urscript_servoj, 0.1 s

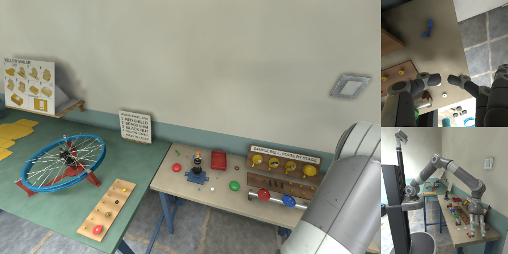R joints 26 40 -22 86 -6 64 48, 513 -433 55, -4 -9 -100, -43 -90 10, 13, tips 0 -19 158, 30 122 160, 0 17 160, -30 125 157. Torso joints 653. Base. Camera 24 175 734, 76 17 -62, 22 -98 0
servoj([0.4541, 0.7023, -0.3925, 1.4974, -0.1094, 1.1222, 0.8458])
rq_move(234)
set_thumb([0.000, -0.019, 0.158])
set_index([0.030, 0.122, 0.160])
set_middle([0.000, 0.017, 0.160])
set_ring([-0.030, 0.125, 0.157])
set_torso([0.653])
set_base([0.000, 0.000, 0.0000])

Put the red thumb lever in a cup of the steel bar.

servoj([0.5423, 0.6523, -0.2894, 1.5457, -0.1619, 1.0472, 0.4683])
rq_move(233)
set_thumb([0.000, -0.019, 0.157])
set_index([0.030, 0.126, 0.156])
set_base([0.000, 0.000, 0.0002])
